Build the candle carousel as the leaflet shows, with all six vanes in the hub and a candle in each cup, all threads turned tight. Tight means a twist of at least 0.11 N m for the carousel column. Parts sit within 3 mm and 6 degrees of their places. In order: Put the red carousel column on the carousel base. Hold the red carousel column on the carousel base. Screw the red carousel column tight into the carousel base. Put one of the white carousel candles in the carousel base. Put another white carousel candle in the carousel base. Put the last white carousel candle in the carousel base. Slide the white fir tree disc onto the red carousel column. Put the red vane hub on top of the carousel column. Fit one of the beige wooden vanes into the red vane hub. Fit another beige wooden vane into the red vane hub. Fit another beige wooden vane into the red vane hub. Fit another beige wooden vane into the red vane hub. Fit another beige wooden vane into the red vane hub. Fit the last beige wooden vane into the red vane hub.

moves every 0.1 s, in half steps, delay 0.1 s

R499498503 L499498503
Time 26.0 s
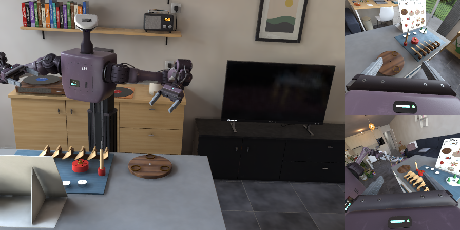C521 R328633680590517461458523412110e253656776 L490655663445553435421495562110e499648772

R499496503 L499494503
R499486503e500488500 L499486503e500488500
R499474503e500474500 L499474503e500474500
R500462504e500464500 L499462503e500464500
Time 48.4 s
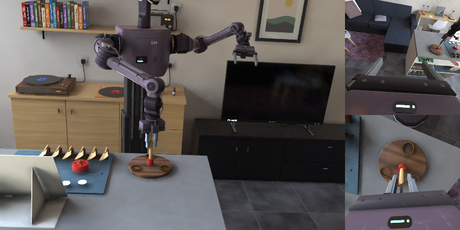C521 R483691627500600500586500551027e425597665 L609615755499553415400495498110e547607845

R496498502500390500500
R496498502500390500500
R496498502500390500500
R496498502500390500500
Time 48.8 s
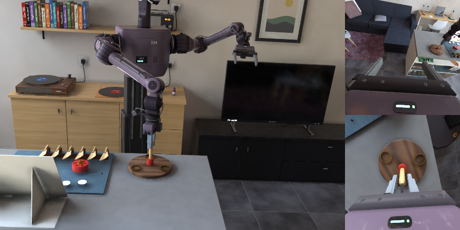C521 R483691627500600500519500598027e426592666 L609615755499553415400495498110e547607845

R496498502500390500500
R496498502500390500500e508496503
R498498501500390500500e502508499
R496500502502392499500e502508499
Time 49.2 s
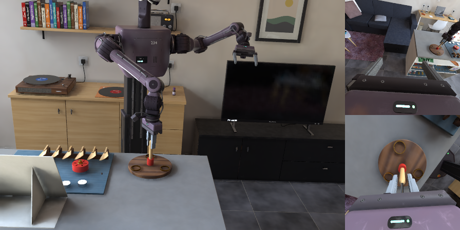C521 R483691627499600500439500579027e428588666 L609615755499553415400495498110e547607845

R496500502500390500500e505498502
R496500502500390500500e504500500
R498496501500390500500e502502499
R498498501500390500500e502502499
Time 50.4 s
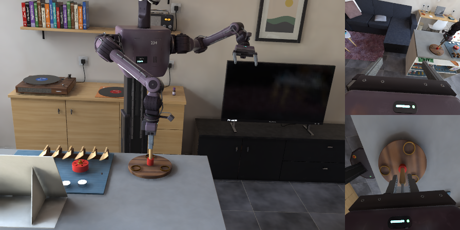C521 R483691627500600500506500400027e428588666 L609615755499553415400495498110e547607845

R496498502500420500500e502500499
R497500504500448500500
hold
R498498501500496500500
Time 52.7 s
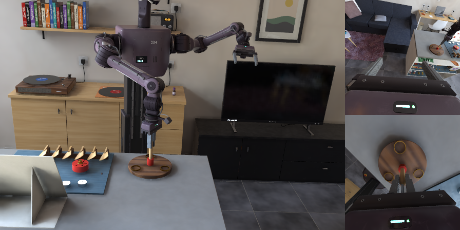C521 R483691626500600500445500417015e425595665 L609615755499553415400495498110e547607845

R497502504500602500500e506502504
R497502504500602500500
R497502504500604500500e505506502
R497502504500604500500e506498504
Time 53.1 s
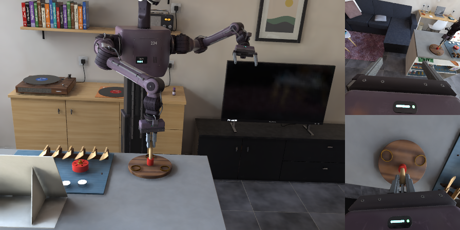C521 R483691626500600500402500480015e425598665 L609615755499553415400495498110e547608845

R497502504500602500500e507502501
R497502504500602500500e505504502
R497502504500602500500e505502502
R499502503500602500500e508500503
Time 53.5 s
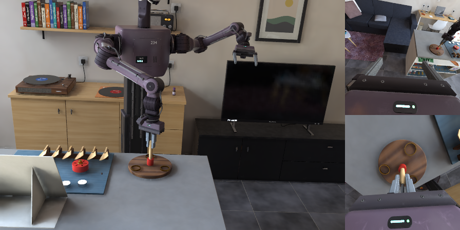C521 R483691626500600500417500556015e425597665 L609615755499553415400495498110e547607845

R499502503500602500500e506502504
R499502503500602500500e505508502
R499502503500602500500e505506502
R499502503500602500500e507502501
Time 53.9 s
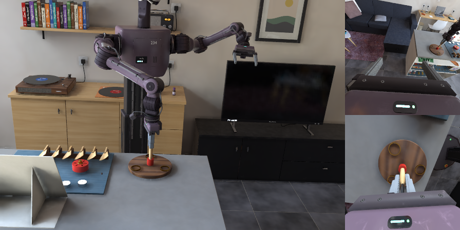C521 R483691626500600500481500598015e424597665 L609615755499553415400495498110e547607845

R499502503500602500500e507502501
R499502503500602500500e509496500
R499502503500602500500
R499502503500602500500e505504502
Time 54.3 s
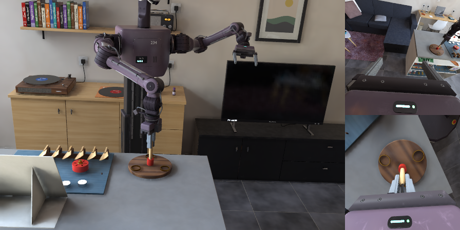C521 R483691627500600500556500583015e425597665 L609615755499553415400495498110e547607845

R499500503500602500500e507502501
R499500503500590500500e507502501
R498500501500574500500
R498500501500548500500
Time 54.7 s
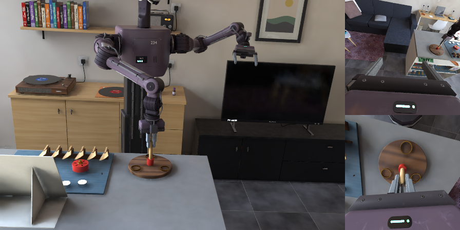C521 R483691627500600500597500526015e424597665 L609615755499553415400495498110e547607845

R498500501500520500500
hold
hold
R498500501500500500512
hold
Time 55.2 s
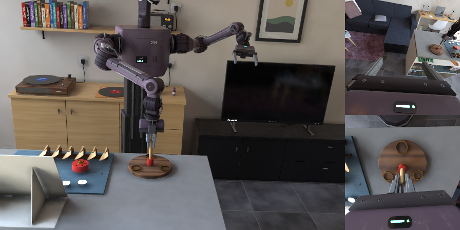C521 R483691627500600500599500510015e424598665 L609615755499553415400495498110e547607845

hold
hold
hold
hold
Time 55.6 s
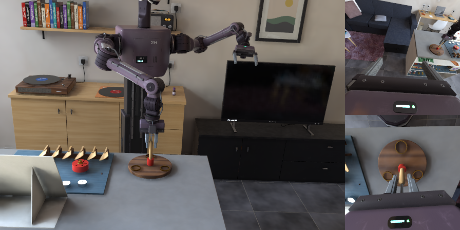C521 R483691626500600500599500510027e425599665 L610615755499553415400495498110e547607845

R495498503500492500500
R496498502500468500500
R496498502500442500500
R499496503500416500500e512478503
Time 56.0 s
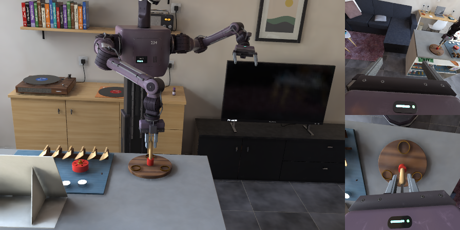C521 R483691627500600500596500527027e425598665 L609615755499553415400495498110e547607845

R498496501500398500500
R496496502500390500500
R495498503500390500500
R496498502500390500500e516472506
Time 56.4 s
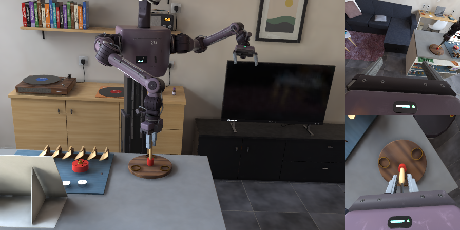C521 R483691627500600500549500587027e426593666 L610615755499553415400495498110e547607845

R496498502502390499500
R496498502500390500500e508488503
R499500503499390498500e505500502
R498500501500390500500e504506500
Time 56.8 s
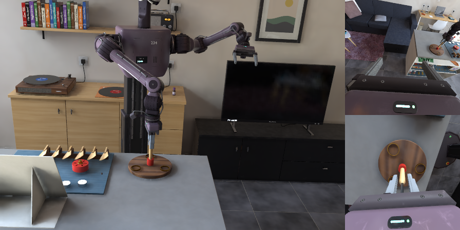C521 R483691627500600500467500594027e428588666 L610615755499553415400495498110e547607845

R496498500500390500500e504506500
R496498502500390500500e502502499
R496500502500390500500e502502499
R496498502500390500500e505500502
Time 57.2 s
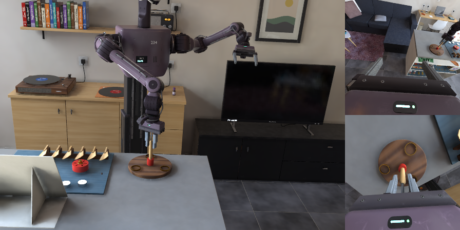C521 R483691627500600500407500537027e427588666 L609615755499553415400495498110e547607845

R496498502500390500500e505500502
R499498503500390500500e502504499
R498498501500390500500e504504500
R496500502500390500500e504502500
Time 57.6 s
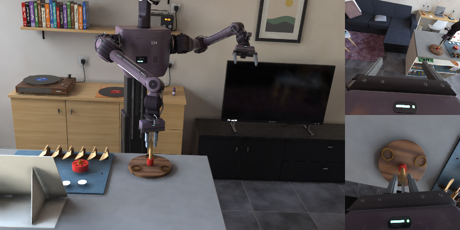C521 R483691627500600500411500455027e427588666 L610615755499553415400495498110e547607845

R496500502500390500500e502502499
R496498502502390499500e505500502
R496498502502390499500e505500502
R498498501500390500500e504504500
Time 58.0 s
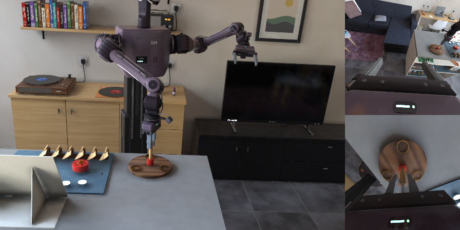C521 R483691627500600500475500403027e428588666 L609615755499553415400495498110e547607845

R498498501500394500500e504502500
R497500504500412500500
R497498504500434500500
R496498502500464500500
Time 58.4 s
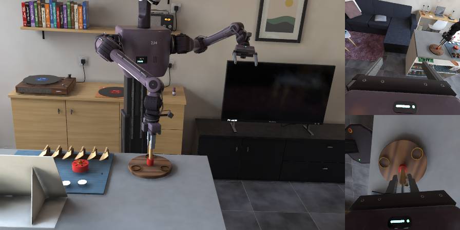C521 R483691627500600500546500411027e428587666 L609615755499553415400495498110e547607845

R496500502e502508499
hold
R496498500500500500500
hold
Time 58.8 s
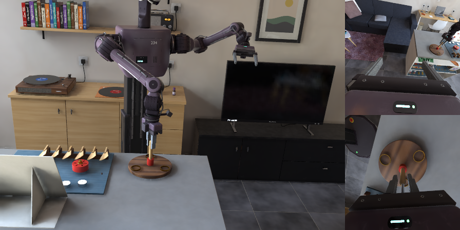C521 R483691627500600500555500416027e428587666 L609615755499553415400495498110e547607845

hold
R497498504499500498473
hold
hold
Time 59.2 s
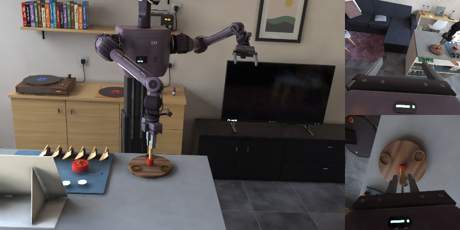C521 R483691627500600500555500416027e428587666 L610615755499553415400495498110e547607845

hold
R498500501
hold
hold
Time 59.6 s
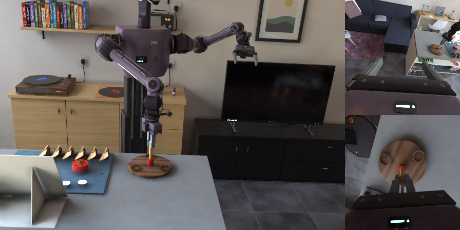C521 R483691626500600500555500416015e428587666 L609615755499553415400495498110e547607845

hold
R496500502
R496502502
R496502502500506500500
R496502502500530500500
R496502502500556500500
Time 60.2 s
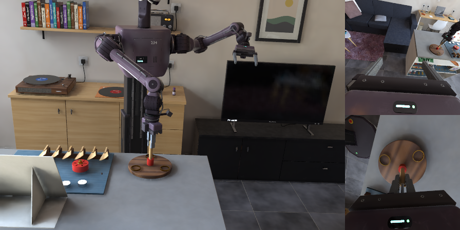C521 R483691627500600500551500414015e428587666 L609615755499553415400495498110e547607845

R496502502500580500500
R496502502500596500500
R496502502500600500500
R497502504500602500500
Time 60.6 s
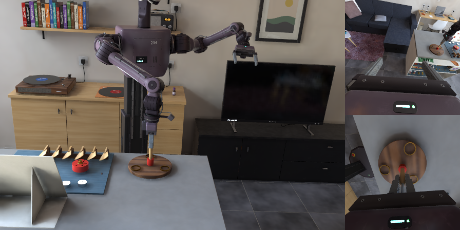C521 R483691626500600500490500400015e426591666 L609615755499553415400495498110e547607845

R497502504500604500500
R497502504500604500500
R497502504500604500500e504514500
R497502504500602500500e505506502
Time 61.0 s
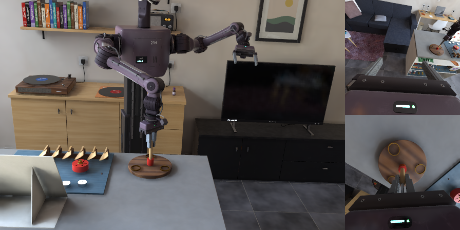C521 R483691626500600500423500437015e425597665 L609615755499553415400495498110e547607845

R497502504500602500500e505504502
R497502504500604500500e507500501
R497502504500604500500
R497502504500602500500e505504502
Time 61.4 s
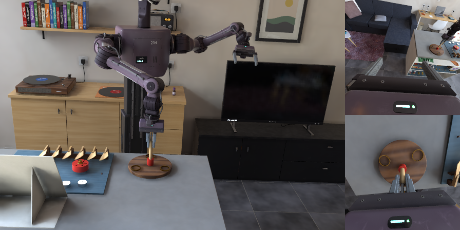C521 R483691626500600500401500510015e425597665 L609615755499553415400495498110e547607845

R497502504500602500500e509494500
R499502503500602500500
R499502503500602500500e509502500
R499502503500604500500
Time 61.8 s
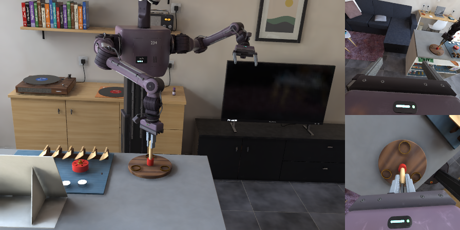C521 R483691626500600500437500577015e424597665 L609615755499553415400495498110e547607845

R499502503500604500500e507504501
R499502503500602500500e509500500
R499502503500602500500e507502501
R499502503500602500500e507502501
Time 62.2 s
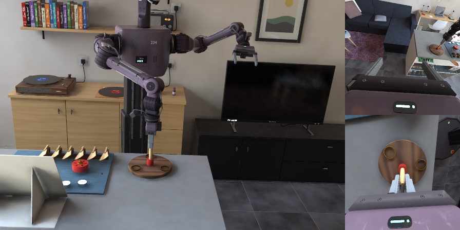C521 R483691627500600500510500599015e425597665 L609615755499553415400495498110e547607845

R499502503500602500500e507502501
R499502503500602500500e507502501
R498502501500602500500e507504501
R498502501500598500500
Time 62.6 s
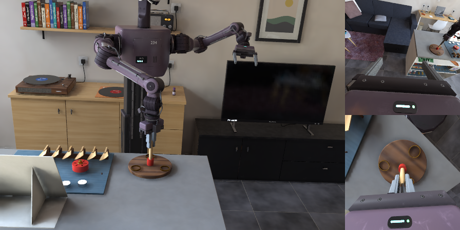C521 R483691627500600500578500563015e425597665 L609615755499553415400495498110e547607845

R498502501500582500500
R498502501500562500500
R498502501500534500500
hold
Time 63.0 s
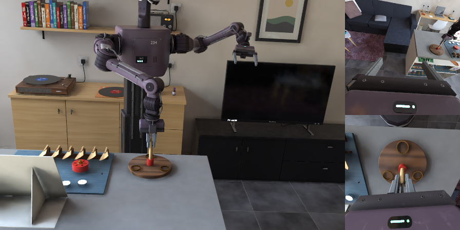C521 R483691627500600500599500512015e424600665 L609615755499553415400495498110e547607845

hold
R498498501500500500500
hold
hold
hold
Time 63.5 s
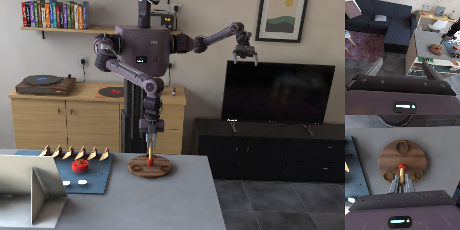C521 R483691627500600500599500510015e424600665 L609615755499553415400495498110e547607845

R496498502
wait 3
R496498502500500500512
hold
hold
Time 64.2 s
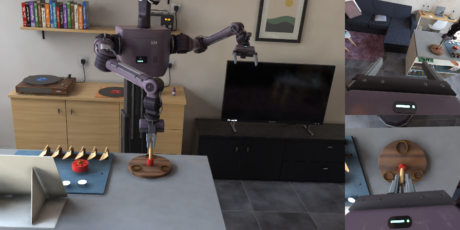C521 R483691627500600500599500510015e424600665 L609615755499553415400495498110e547607845

hold
hold
R499500503500478500500e509488505
R498500501500450500500
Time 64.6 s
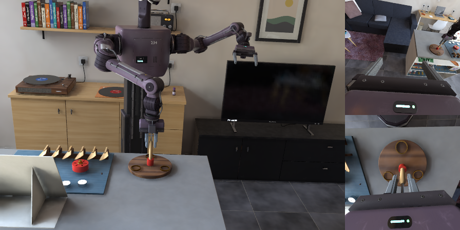C521 R483691627500600500599500512027e424600665 L609615755499553415400495498110e547607845

R498498501500424500500e514478502
R496498502500404500500
R496496502500394500500
R496498502500390500500
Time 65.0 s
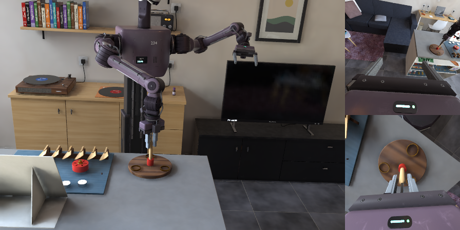C521 R483691626500600500573500569027e425595665 L610615755499553415400495498110e547608845

R496498502500390500500
R497498504500390500500
R496498502500390500500
R496500502500390500500
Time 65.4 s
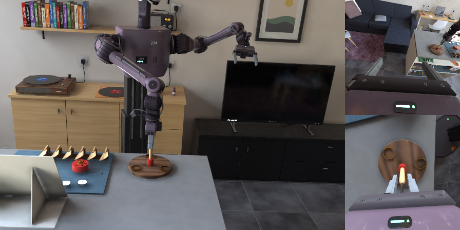C521 R483691627500600500496500600027e427590666 L609615755499553415400495498110e547607845

R498498501502390499500e507496501
R498498501502390499500e504504500
R496500502500390500500e502506499
R497500504499390498500e503504501
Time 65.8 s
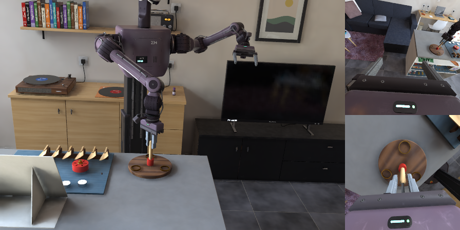C521 R483691626500600500422499563027e428588666 L609615755499553415400495498110e547607845

R496498502499390498500e500500500
R496498502500390500500e504502500
R496498502500392500500e504504500
R498500501500390500500e504506500
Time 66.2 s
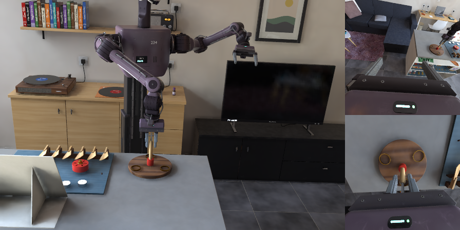C521 R483691627500600500401500483027e427588666 L609615755499553415400495498110e547607845

R496500502500390500500
R496498502500390500500e505496502
R498496501500390500500e502508499
R496498502500390500500e499508498
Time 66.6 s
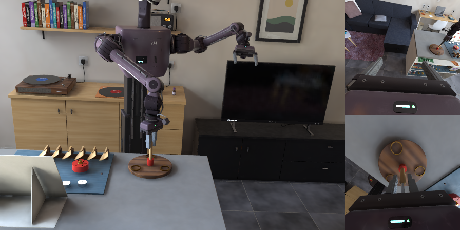C521 R483691627500600500447500415027e428588666 L610615755499553415400495498110e547607845

R496500502500390500500
R496500502500390500500e508498503
R498496501502404499500e502508499
R496498502502422499500
